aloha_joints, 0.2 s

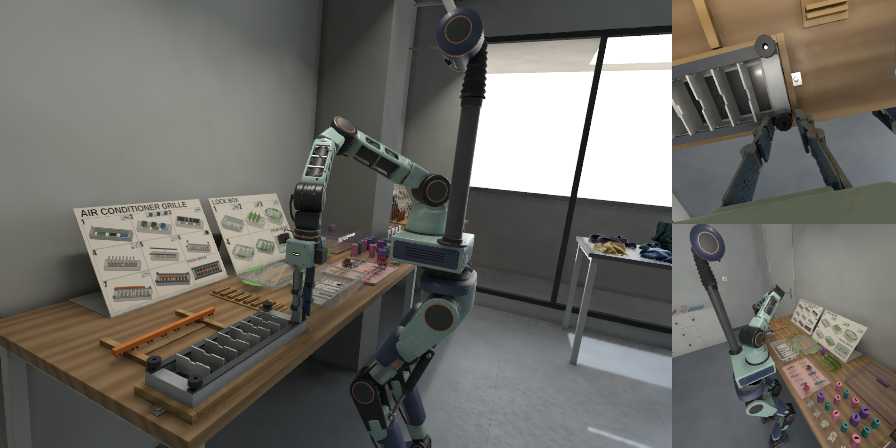R joints -34 63 57 93 -61 59 -71, 203 511 835, 0 1 -100, 3 -100 -1, 36. Torso joints 357. Base. Camera -230 1272 1211, 42 -89 -17, -89 -44 8
[-0.597, 1.104, 0.997, 1.622, -1.057, 1.032, -1.234, 0.26, 0.357, 0.000, 0.000, 0.000]

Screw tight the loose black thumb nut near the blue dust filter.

[-0.565, 1.153, 1.067, 1.621, -1.127, 1.085, -1.709, 0.26, 0.358, 0.000, 0.000, 0.000]
